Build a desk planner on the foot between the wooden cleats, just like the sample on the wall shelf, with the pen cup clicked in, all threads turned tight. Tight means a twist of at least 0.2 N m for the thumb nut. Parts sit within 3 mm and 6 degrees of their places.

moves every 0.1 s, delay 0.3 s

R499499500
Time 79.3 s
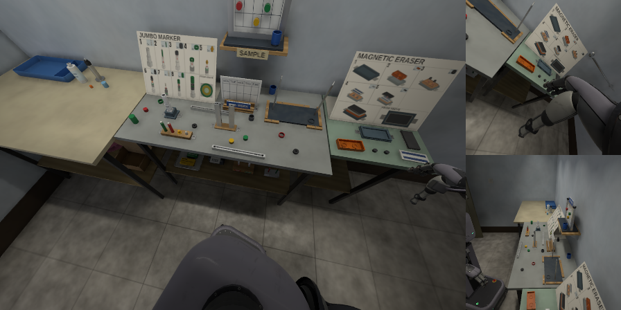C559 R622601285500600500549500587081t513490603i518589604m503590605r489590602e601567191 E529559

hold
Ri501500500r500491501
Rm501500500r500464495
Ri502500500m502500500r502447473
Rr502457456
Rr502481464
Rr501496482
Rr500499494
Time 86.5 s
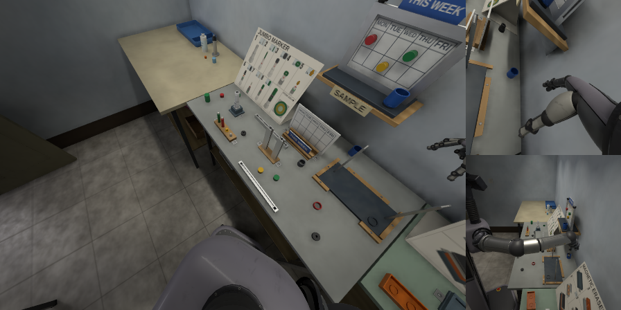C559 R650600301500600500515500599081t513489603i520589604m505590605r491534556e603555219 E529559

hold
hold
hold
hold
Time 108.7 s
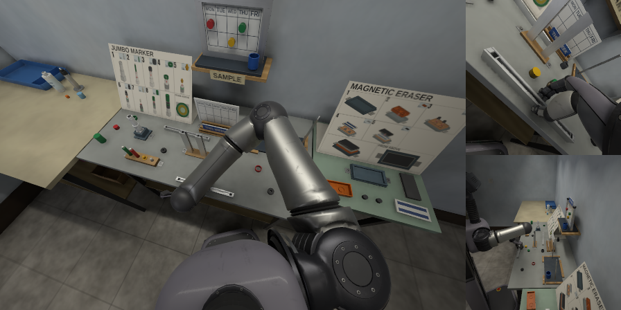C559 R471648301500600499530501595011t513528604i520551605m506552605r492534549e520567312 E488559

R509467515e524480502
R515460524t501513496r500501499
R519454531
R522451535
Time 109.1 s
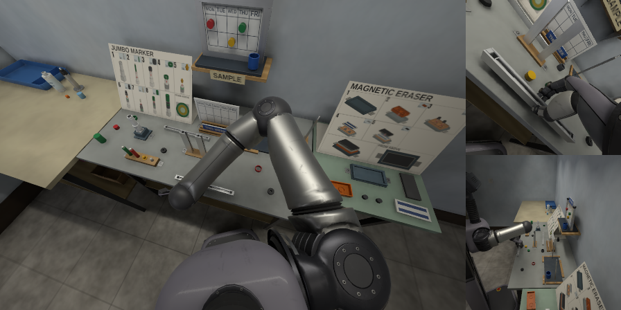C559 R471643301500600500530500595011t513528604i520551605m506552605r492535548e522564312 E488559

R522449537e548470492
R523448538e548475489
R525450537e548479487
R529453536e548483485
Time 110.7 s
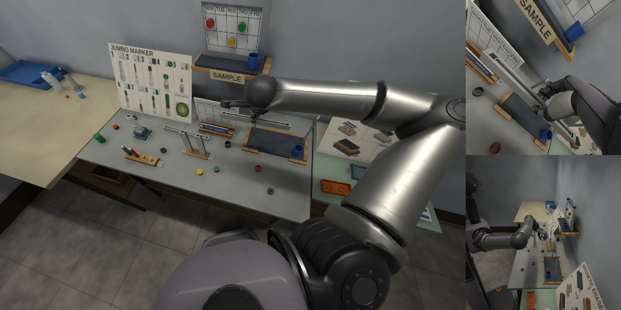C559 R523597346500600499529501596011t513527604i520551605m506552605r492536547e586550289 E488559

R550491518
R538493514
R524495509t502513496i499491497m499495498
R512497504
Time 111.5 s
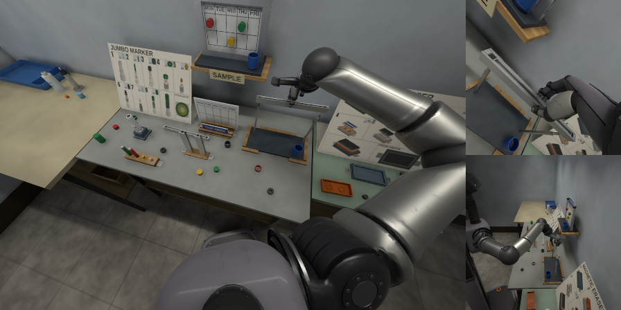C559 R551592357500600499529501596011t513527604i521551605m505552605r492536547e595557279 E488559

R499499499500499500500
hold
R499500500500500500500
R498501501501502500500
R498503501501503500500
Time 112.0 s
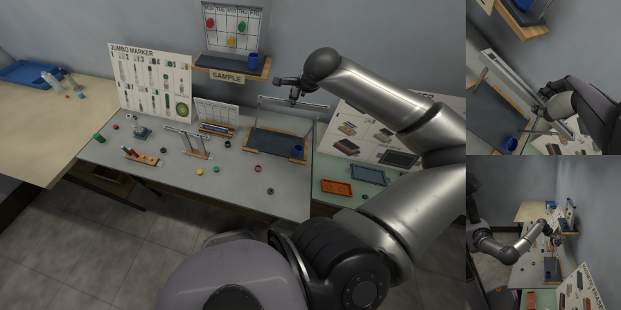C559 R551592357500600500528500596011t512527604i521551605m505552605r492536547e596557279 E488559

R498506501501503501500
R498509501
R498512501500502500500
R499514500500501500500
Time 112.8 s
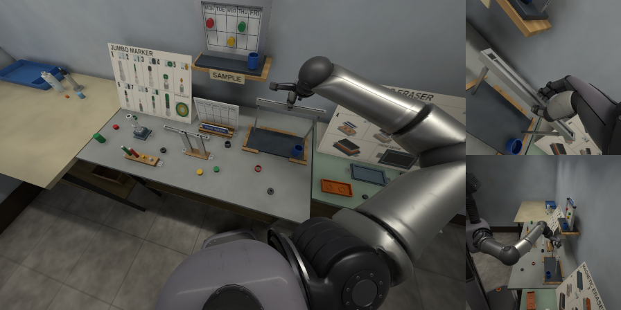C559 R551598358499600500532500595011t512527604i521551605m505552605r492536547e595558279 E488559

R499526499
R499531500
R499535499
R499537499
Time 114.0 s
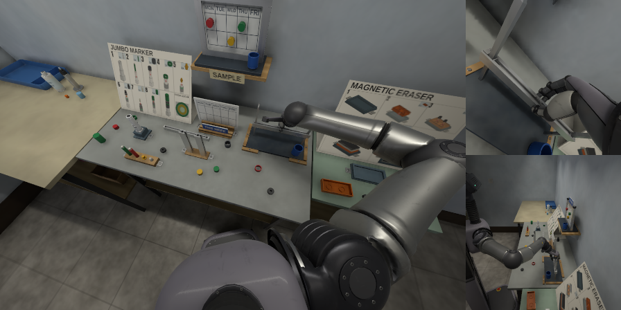C559 R551631358499600500532500595011t513527604i520550605m505552605r492536547e595566283 E488559

R500525499
R499518499
R499511499
hold
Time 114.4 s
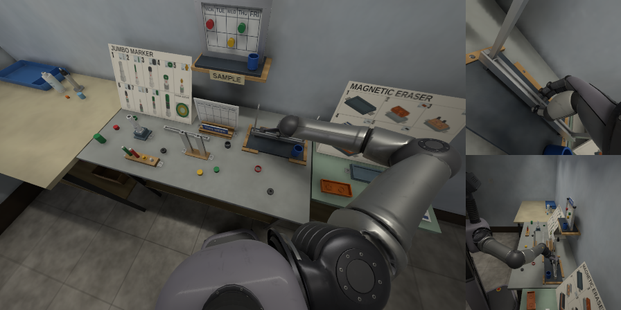C559 R551642358499600500532500595011t513527605i520550605m505552605r492536547e593568285 E488559

hold
R500500499
hold
hold
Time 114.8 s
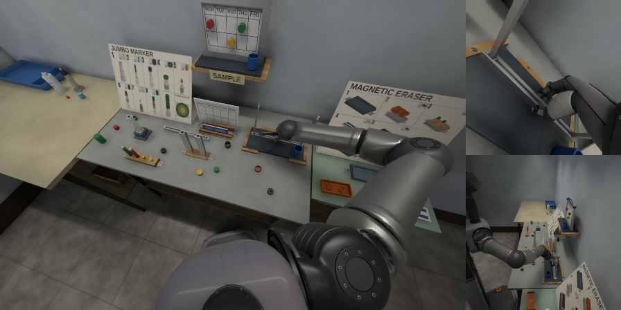C559 R551646358499600501532500595011t513527604i520550605m505552605r492536547e592569287 E488559

Rt501507498i499495498m500498499
Rt499500500i500499500m500499500
Rt500498500i500501500m500501500
Rt500497500i500503500m500503500
Rt500497500i500504500m500504500
Rt500495500i500506500m500506500r500499502
Rm500504500r500499504
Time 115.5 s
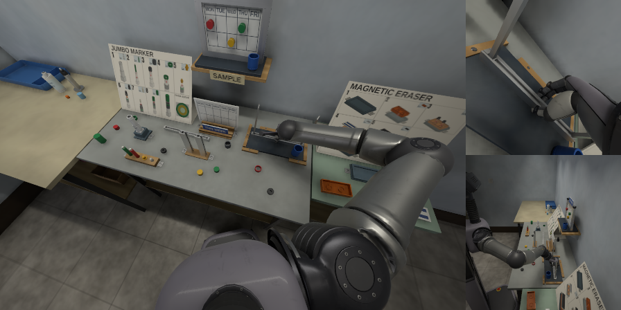C559 R551646358499600500532500595015t513525605i521552605m505553605r492536547e592569286 E488559

Rr500499505
Ri499501500r500499505
Rr500499504
Rr500500503
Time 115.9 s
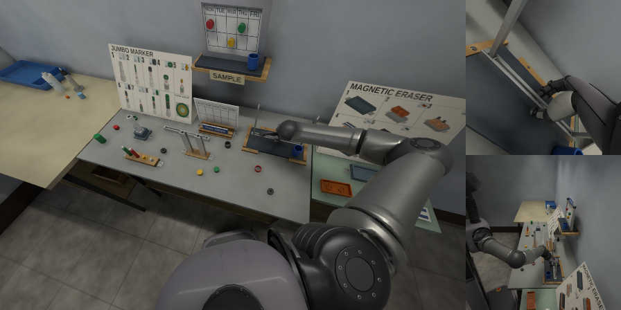C559 R551646358499600500532500595024t512521605i521557605m505558605r492535549e592569286 E488559

hold
R499498500
R499496500
R499492500
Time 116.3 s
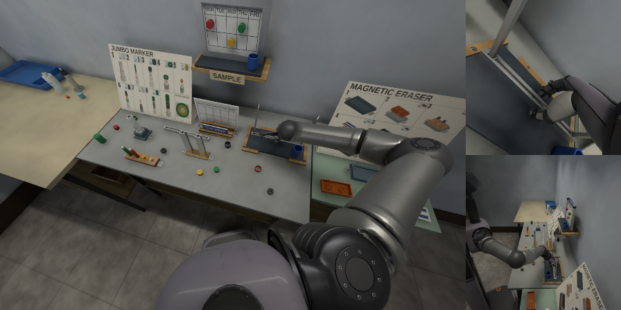C559 R551646358499600500532500595026t512520605i520558605m505559605r492534555e592569286 E488559

R499487499
R495482498
R488478495
R475476491t500499500i500501500m500501500
R462474486
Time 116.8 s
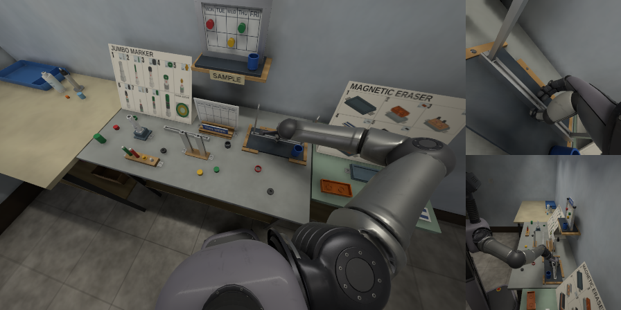C559 R551643358499600500532500595026t512520605i520558605m505559605r492534555e593568286 E488559

R450473482
R444472479499499500500
R440472479
R439472480
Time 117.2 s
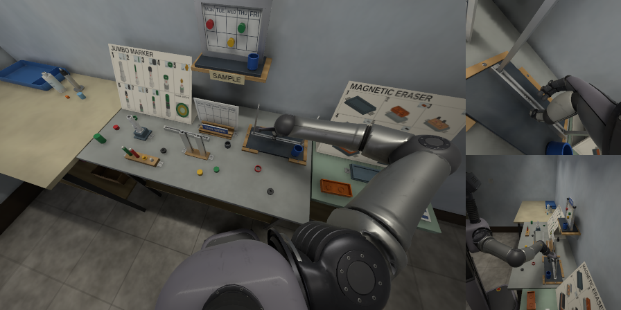C559 R542635355499600501532500595027t512519605i520559605m505559605r492534555e590565288 E488559

R438472482500499499500e463483528
R437472484e458484528
R436473485500498500500
R436472486500498500500
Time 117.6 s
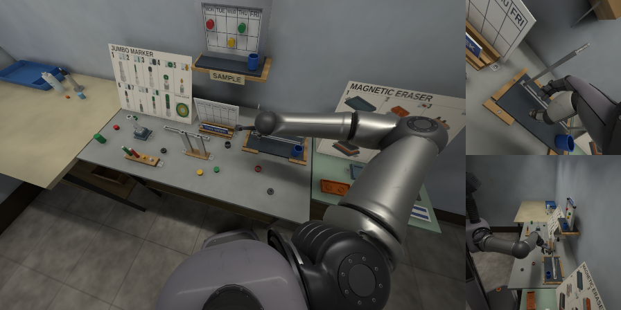C559 R523626348499600500531500595028t512519605i520559605m505560605r492534555e581559297 E488559

R436473487500498500500
R436473487e447483517
R436474486500499500500e445487514
R438475486e446489510
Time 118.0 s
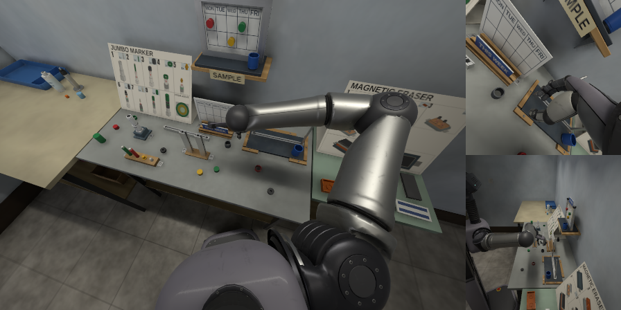C559 R502617344500600500530500595028t512519605i520559605m505560605r492534555e565552305 E488559

R446478487500499500500e452490506
R458483489e462493503
R473489492
R486494495
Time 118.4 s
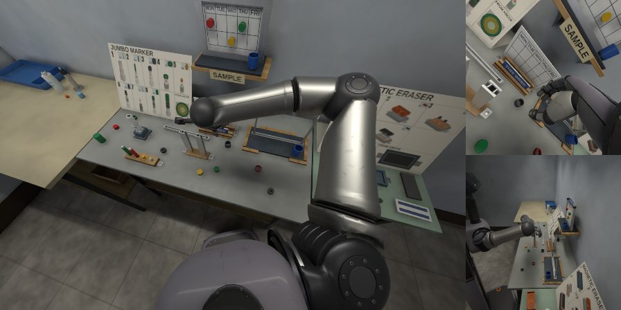C559 R482608340500600500529500596028t512519605i520559605m505560605r492534555e547548309 E488559

hold
hold
hold
hold
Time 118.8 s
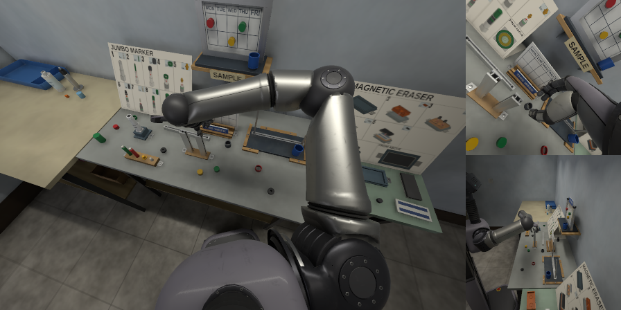C559 R473605338500600500528500596028t512519605i520559605m505560605r492534555e541547310 E488559

hold
R496505500
R493510501
R488518502
R485523503t500503500i500497500m500497500
R486524503t501505499i500498500m500498500
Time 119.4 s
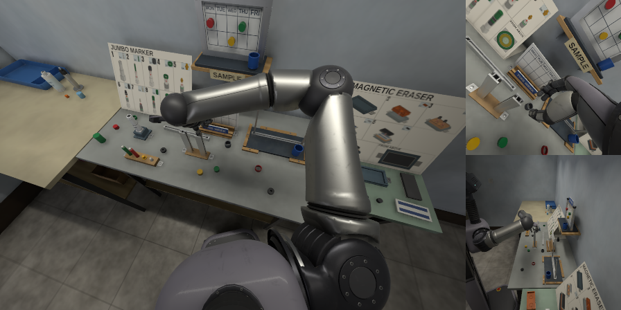C559 R472605338500600500528500596028t512519605i520559605m505560605r492534555e540547310 E488559

R490522502500500500500t500504500i500497500m500497500
R493518501t500505500i500495500m500495500
R496513500i500495500e495510503
R498508499t500504500i500495500m500495500
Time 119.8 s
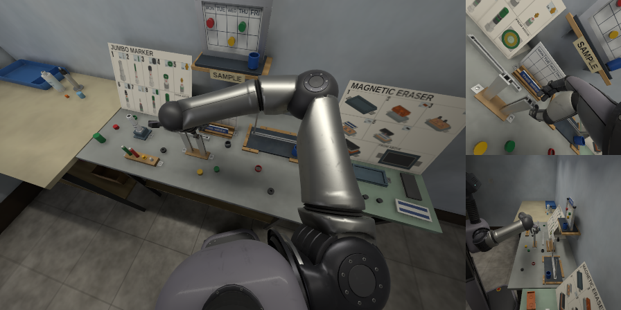C559 R468612339500600500528500596023t513522604i520557605m505557605r492534555e535551311 E488559

R499504499t500504500i500494500m500495500
Rt500499500i500499500m500495500
Rt500504499i500498499m500499499
Rt501508498i500498499m500499499r500500498
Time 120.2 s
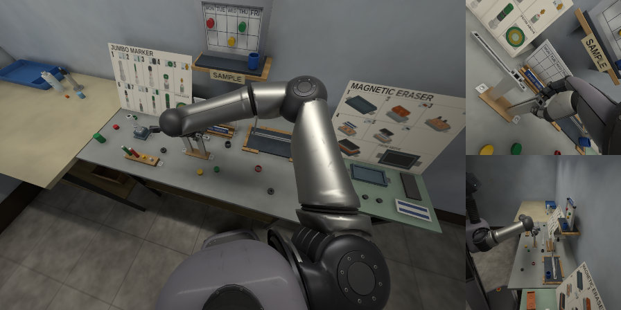C559 R467617339500600500528500596015t513526605i520553606m505553605r492534555e533553312 E488559

Rm500500499
Rt501508498i499496499m500497499r500500498
Rr500500498
Rr500500498
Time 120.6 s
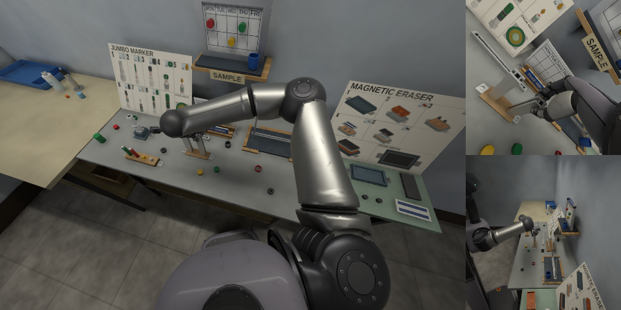C559 R467617339500600500528500596013t513526605i520551606m505552605r492534554e533554312 E488559

Rr500500498
hold
Rr500500498
R499497499
R499494499
R499486499r500501499
R500477499
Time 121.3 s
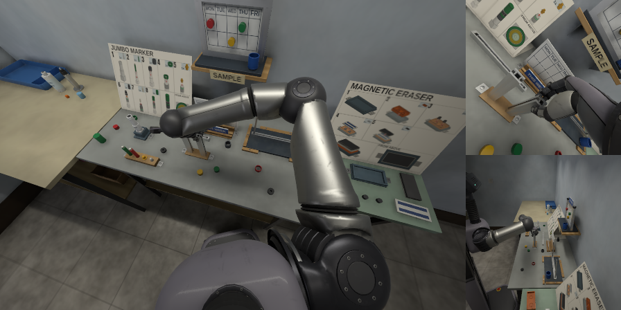C559 R467617339500600500528500596012t513527605i520551606m506552605r492534550e533554312 E488559

R504471500
R510468500
R522468501e525487495
R537470503e539490494
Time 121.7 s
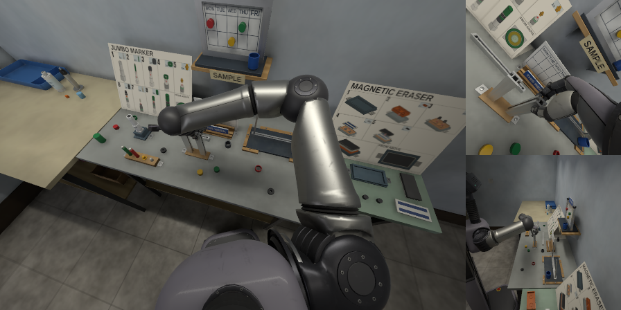C559 R467614339500600500528500596012t513527605i520551606m506552605r492535549e534552311 E488559

R549473504
R557474505
R561475505
R562475505e560498479
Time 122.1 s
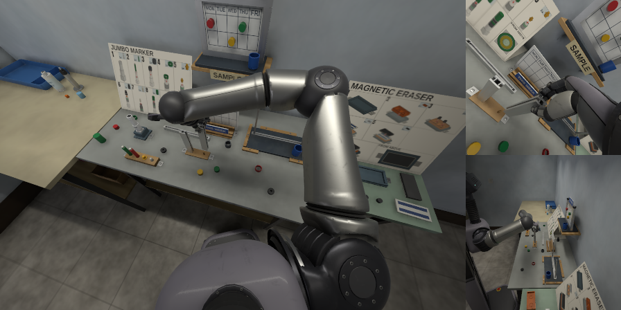C559 R475603340500600500528500596012t513527605i520551606m506552605r492535549e546546309 E488559

R562475505e558503476
R563475505e556507473
R563475505
R563475505
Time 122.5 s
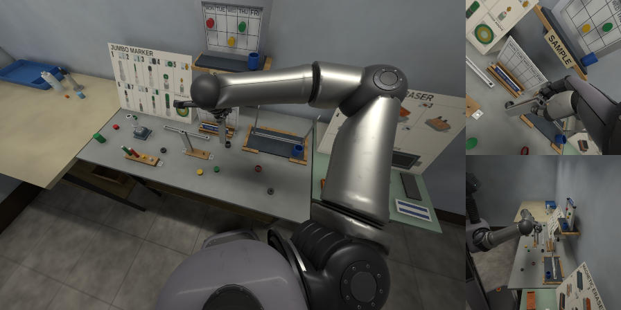C559 R495595342500600500528500596012t513527605i520551606m506552605r492535549e565545302 E488559

R563475505
R563475505
R563475505
R563476505
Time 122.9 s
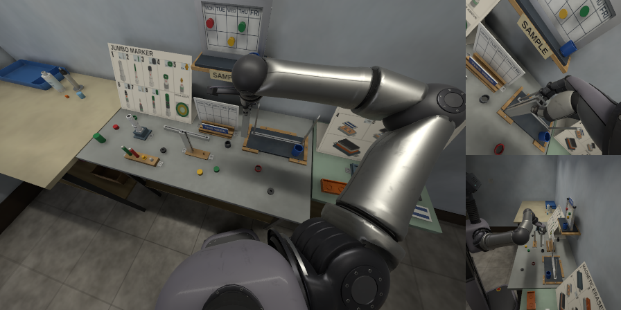C559 R514587344499600500528500596012t513527605i520551606m506552605r492535549e579547294 E488559

R563476505
R563475505
R562475506
R562475506
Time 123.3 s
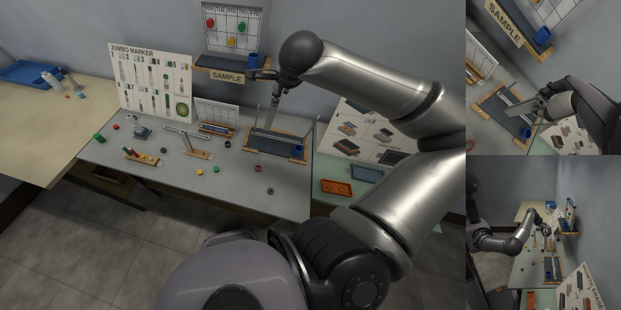C559 R535579346500600500528500596012t513527605i520551606m506552605r492535549e591551283 E488559

R561476505
R559477505
R551480504
R539484503
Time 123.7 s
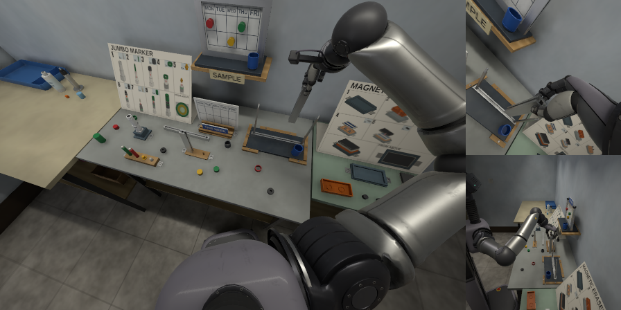C559 R558570348500600500528500596012t513527605i520551606m506552605r492535549e599557273 E488559

R525489502
hold
hold
hold
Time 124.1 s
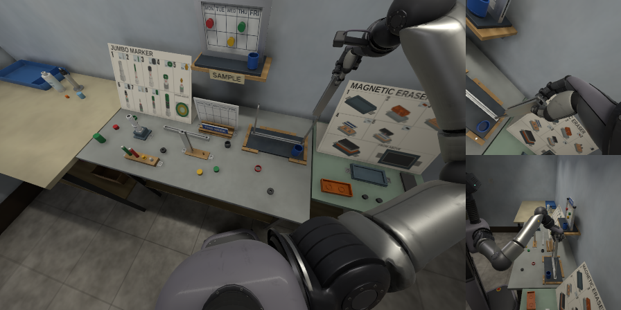C559 R574565350499600500528500596012t513527605i520551606m506552605r492535549e600559271 E488559

hold
hold
R499499499
hold
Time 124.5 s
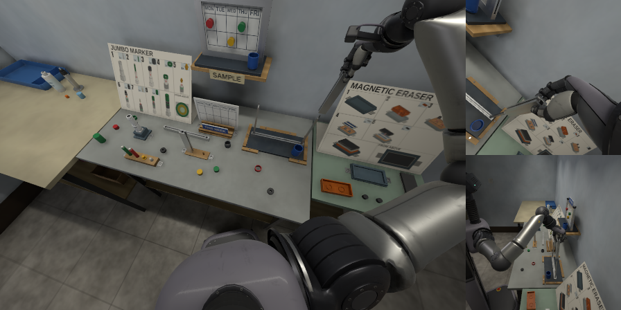C559 R577563350500600500528500596012t513527605i520551606m506552605r492535549e600559270 E488559

R498499499
hold
hold
hold
hold
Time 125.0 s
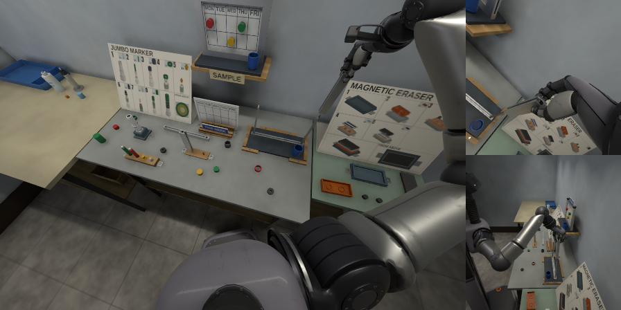C559 R577563350500600500528500596012t513527605i520551606m506552605r492535549e600559270 E488559

R499501499
R499503499
R499505500501500499500
R499508500
R499512500
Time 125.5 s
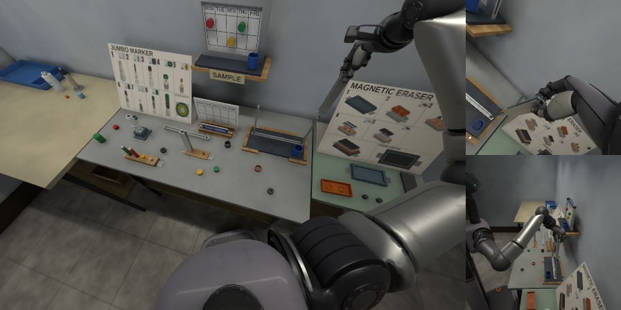C559 R577564350500600500528500596012t513527605i520551606m506552605r492535549e600559270 E488559

R499515499
R499516499
R499517499
R499518500
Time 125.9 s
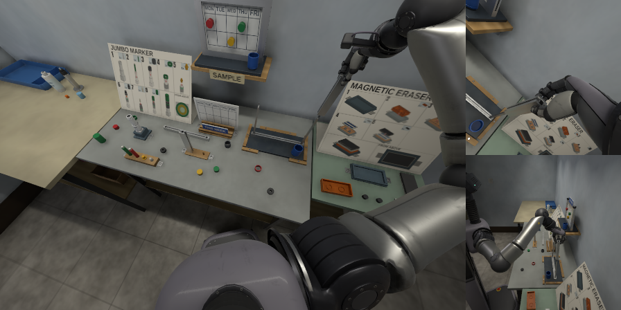C559 R577567350501600501528499596012t513527605i520551606m506552605r492535549e601561269 E488559

R499523500
R499527500
R499533499
R499536499
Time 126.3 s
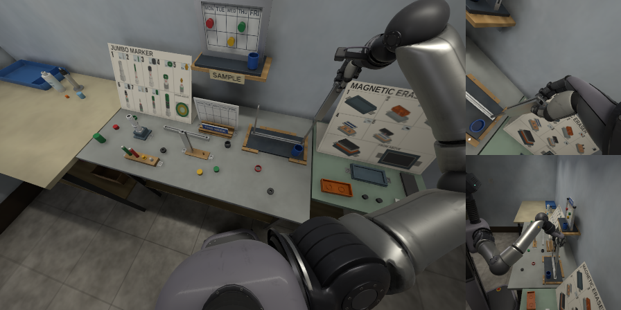C559 R577572350501600501528499596012t513527605i520551606m506552605r492535549e602563268 E488559

R499539499
R499539500
R498540499
R499540499
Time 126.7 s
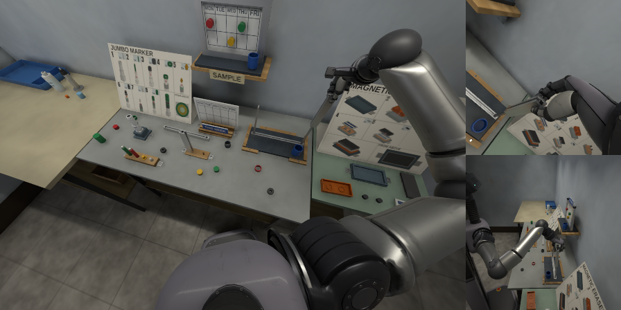C559 R577584350501600501528499596012t513527605i520551606m506552605r492535549e603569264 E488559

R499539499
R499538500
R499533500
R499527499
